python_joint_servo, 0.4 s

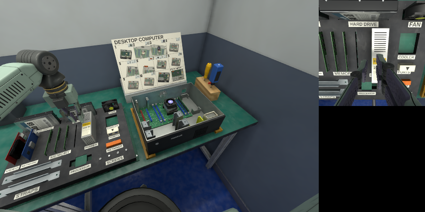R joints -72 104 79 100 74 98 -31, 688 171 104, 0 0 -100, 1 -100 0, 18. Torso joints 613. Base. Camera 233 -30 513, 67 -26 -69, -36 -93 0
arm.servo_j([-1.261, 1.810, 1.378, 1.747, 1.296, 1.714, -0.535])
arm.gripper.move(0.018)
torso.move(0.613)
base.move(0.000, 0.000, 0.000)

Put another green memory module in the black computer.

arm.servo_j([-1.344, 1.742, 1.450, 1.666, 1.390, 1.677, -0.349])
